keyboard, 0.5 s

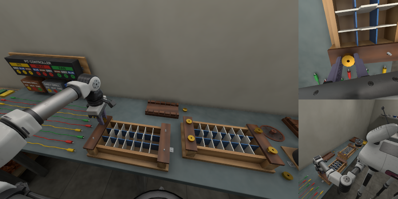R -241 454 394, -1 100 0, -6 0 -100, 29. Base. Camera 1409, 0 63 78, 100 0 0

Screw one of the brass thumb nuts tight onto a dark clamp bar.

> k1 e59 x29
